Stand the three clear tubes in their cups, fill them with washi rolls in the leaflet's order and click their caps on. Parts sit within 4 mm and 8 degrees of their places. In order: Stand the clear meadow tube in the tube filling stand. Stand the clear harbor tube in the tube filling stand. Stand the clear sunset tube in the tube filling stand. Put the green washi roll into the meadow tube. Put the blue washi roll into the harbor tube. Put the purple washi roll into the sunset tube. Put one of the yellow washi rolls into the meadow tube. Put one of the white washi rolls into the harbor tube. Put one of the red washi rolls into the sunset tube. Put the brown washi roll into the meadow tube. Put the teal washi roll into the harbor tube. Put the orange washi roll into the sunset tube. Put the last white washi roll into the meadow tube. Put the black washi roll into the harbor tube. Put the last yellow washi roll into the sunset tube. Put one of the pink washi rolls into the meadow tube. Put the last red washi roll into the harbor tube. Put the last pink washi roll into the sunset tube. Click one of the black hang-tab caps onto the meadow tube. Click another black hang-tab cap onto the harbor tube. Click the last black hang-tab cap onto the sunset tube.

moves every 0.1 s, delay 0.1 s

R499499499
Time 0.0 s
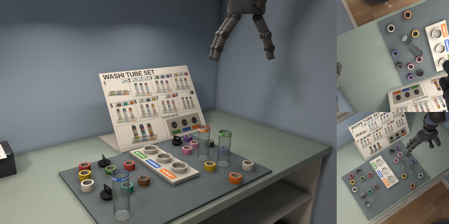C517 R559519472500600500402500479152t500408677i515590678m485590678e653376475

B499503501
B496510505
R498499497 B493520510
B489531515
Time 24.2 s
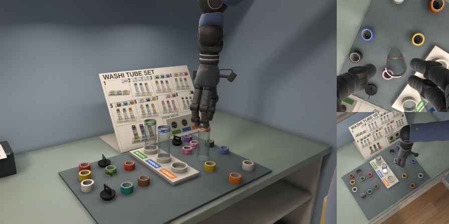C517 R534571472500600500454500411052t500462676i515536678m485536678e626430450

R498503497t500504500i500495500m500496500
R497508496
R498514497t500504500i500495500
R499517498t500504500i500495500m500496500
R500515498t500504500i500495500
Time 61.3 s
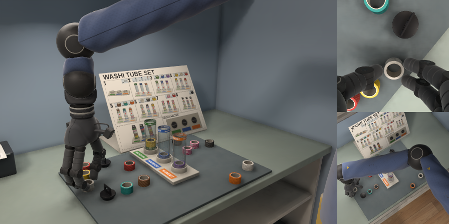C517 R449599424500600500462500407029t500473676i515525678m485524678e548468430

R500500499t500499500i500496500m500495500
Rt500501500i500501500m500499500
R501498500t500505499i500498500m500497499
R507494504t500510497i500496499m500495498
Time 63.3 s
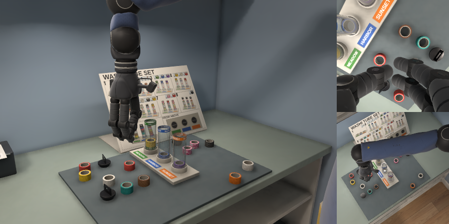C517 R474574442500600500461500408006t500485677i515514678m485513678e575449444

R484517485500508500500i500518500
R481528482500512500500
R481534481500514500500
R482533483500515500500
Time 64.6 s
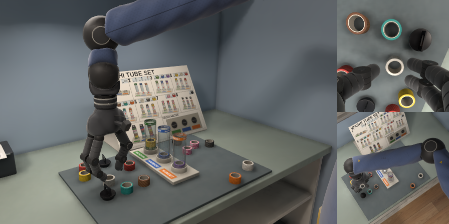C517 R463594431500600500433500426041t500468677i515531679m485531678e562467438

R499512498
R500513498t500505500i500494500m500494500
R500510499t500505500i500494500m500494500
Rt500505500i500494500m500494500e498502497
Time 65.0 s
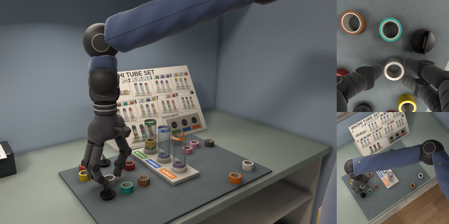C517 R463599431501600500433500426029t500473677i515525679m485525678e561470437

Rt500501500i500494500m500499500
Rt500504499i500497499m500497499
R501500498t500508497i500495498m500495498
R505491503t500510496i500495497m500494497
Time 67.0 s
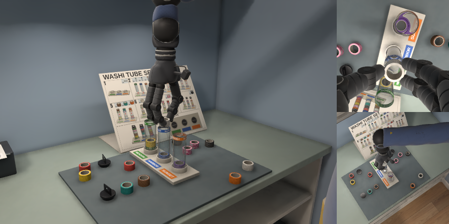C517 R501567462500600500433500426024t500476676i515522678m485522678e601441450

hold
hold
R500501498
R500502498
R499503498
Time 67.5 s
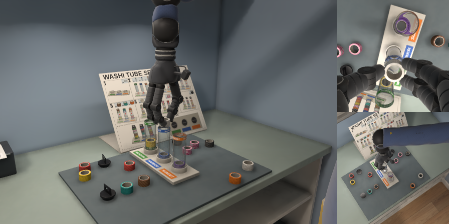C517 R501568462500600500433500426024t500476676i515522678m485522678e601442450

R499502499
R500502498
R500501498
hold
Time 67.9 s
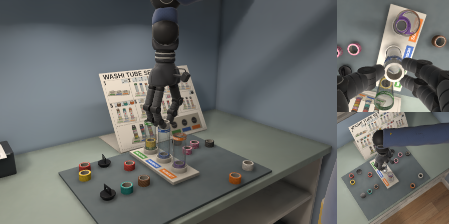C517 R501569462500600500433500426024t500476676i515522678m485522678e600442450

hold
R499499499
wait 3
R500499498t500504499i500496499m500496499
Rt500499500i500499500m500499500
Rt500498500i500502500m500502500
R500499499t500498500i500503500m500503500
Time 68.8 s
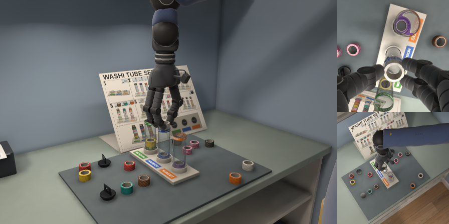C517 R501570461500600500433500426025t500475676i515523678m485522678e600443450

Rt500497500i500504500m500504500
Rt500494500i500507500m500507500
Rt500495500
hold
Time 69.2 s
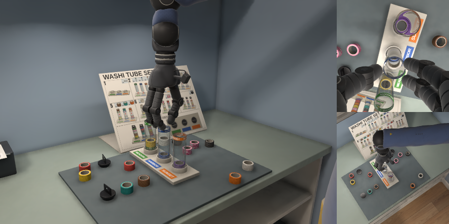C517 R501570462500600500433500426034t500471676i515527678m485527678e600443450

R498498498
R492493496
R485488494
R473487491
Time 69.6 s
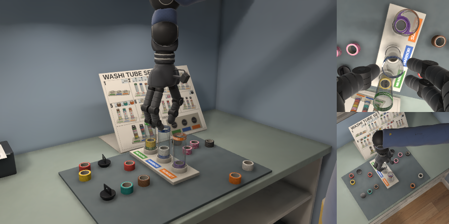C517 R500569461500600500433500426041t500468676i515531678m485531678e599443450

R463492489
R460507488e460507493
R464522489
R472533491
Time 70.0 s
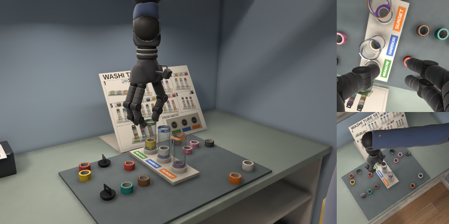C517 R486567457500600500433500426041t500468676i515531678m485531678e586443447

R480540493
R486542494
R490540495
R493531496
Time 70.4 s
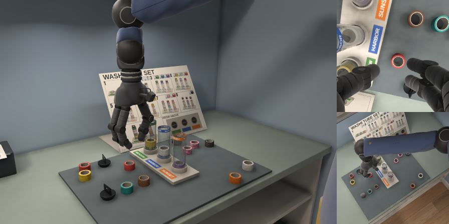C517 R476586454501600499433500426041t500468676i515531678m485531678e573457443

R496521498
R498510498
hold
R500499499
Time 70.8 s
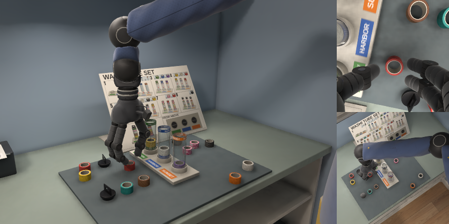C517 R474594453501600500433500426041t500468676i515531678m485531678e571461442

hold
hold
hold
R500505499t500505500i500495500m500495500e497503498
R500511499e495506497
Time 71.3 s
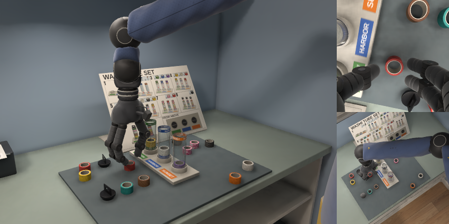C517 R474594453500600500433500426041t500468676i515531678m485531678e571462442

R500513498t500505500i500495500m500495500
R499509499t500505500i500495500m500495500
R500505499t500505500i500495500m500495500
Rt500505500i500495500m500495500
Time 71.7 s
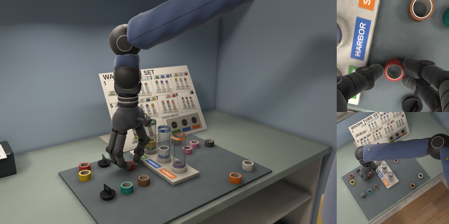C517 R474600453500600500433500426028t500475676i515525678m485525678e570464441

Rt500501499i500499499m500499499
R500497498t500505498i500496498m500496498
R502490498500498500500t500508497i500494498m500493498
R505480498500496500500t500509497i500493498m500493498
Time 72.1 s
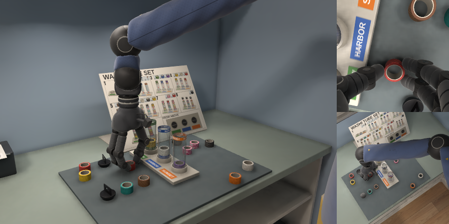C517 R474599453500600500433500426025t500476676i515523678m485523678e571463442

R509468497500494500500t500509497m500493498
R512460495500492500500i500493498
R515455495500491500500e518469507
R519455495500490500500e522469506
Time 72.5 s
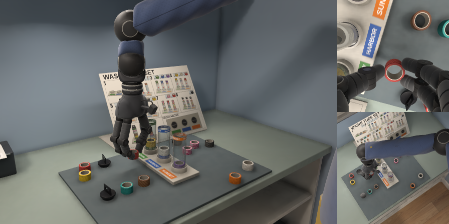C517 R478588452500600500440500420024t500476676i515523678m485523678e576455444

R523458494500489500500e526470506
R528462492499489499500e527473505
R535470491499490499500e533477505
R541481490499489499500e538484505
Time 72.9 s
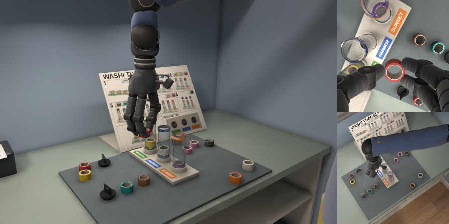C517 R488570451499600501453500412024t500476676i515523678m485523678e588441448

R544490490499489499500
R542500490499490499500
R533504491500491499500
R521504494500492499500
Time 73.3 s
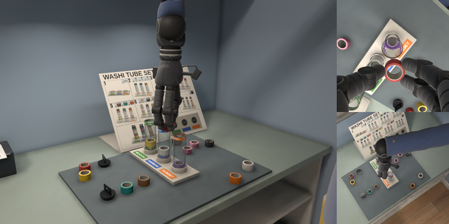C517 R508566447499600500469500405024t500476676i515523678m485523678e608436451

R510502496
hold
hold
hold
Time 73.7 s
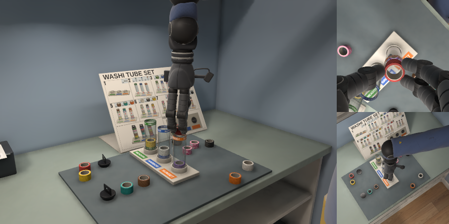C517 R512567446500600500474500403024t500476676i515523678m485523678e610436451

R500499498
R500501498
R499503498
R499503499
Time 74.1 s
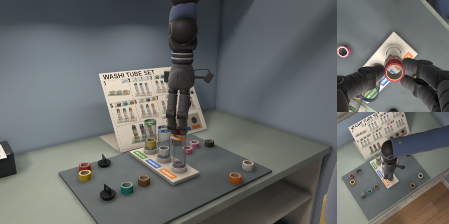C517 R512568446500600500474500404024t500476676i515523678m485523678e610437451

R499502499
R499502498
R500501498
R500500499
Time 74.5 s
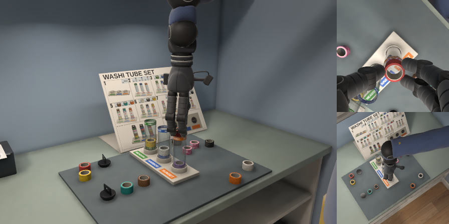C517 R512569446500600500474500404024t500476676i515523678m485523678e610437451

hold
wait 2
Rt500504499i500497499m500496499
R500500498t500501500i500499500m500499500
Rt500498500i500502500m500502500
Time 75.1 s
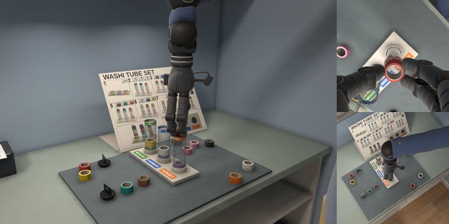C517 R512570446500600500474500404025t500476676i515523678m485523678e610438451

Rt500497500i500503500m500503500
R499498499t500496500i500504500m500504500
Rt500494500i500506500m500506500
hold
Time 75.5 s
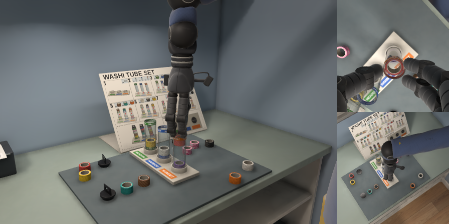C517 R512570446500600500474500404032t500472676i515527678m485527678e610438451

hold
R495492496500498500500
R488487492500496500500e491492499
R477491486500493500500e478495498
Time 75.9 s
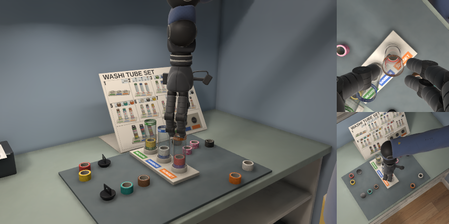C517 R510567445500600500476500403040t500468676i515531678m485531678e608436451

R468501481500491500500e467502497
R465515480500490500500e461510496
R467524482500489500500e463516496
R473531484500489500500
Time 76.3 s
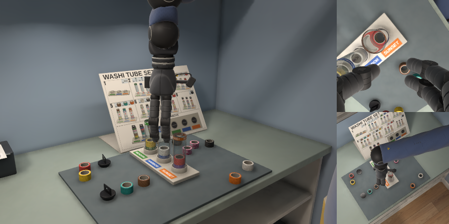C517 R498571438500600500489500401040t500468676i515531678m485531678e596437449

R476534485500489501500
R480535488501489501500
R485535490501489500500
R490529493501490501500
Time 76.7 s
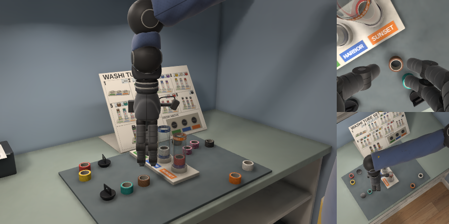C517 R488588432501600500508499400040t500468676i515531678m485531678e580449446

R495521495500492501500
R499509498500495501500
R500502499
R500498499501500500500
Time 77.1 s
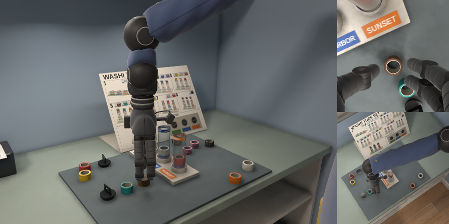C517 R487594431500600499516499401040t500468676i515531678m485531678e579452445

hold
R499500499t500504500i500496500m500496500
R499506499i500495500m500495500e495504499
R499512499t500505500m500495500
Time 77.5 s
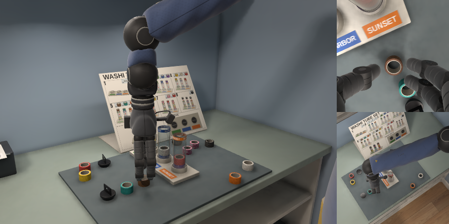C517 R487595431500600500516500401036t500470676i515529678m485529678e578452445

R499512499t500504500i500495500m500495500
R500509499t500504500i500495500m500495500
R500504498t500504500i500495500m500495500
Rt500501500i500499500m500499500
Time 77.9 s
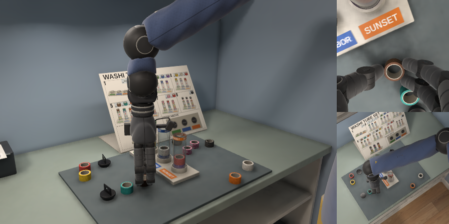C517 R487600431500600500516500401026t500475677i515523678m485523678e577455445

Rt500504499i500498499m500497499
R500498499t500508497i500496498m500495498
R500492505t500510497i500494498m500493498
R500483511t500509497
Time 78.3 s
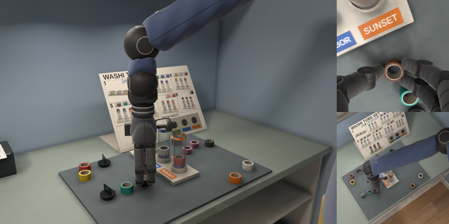C517 R487599432500600500516500401024t500476676i515523678m485523678e577455445

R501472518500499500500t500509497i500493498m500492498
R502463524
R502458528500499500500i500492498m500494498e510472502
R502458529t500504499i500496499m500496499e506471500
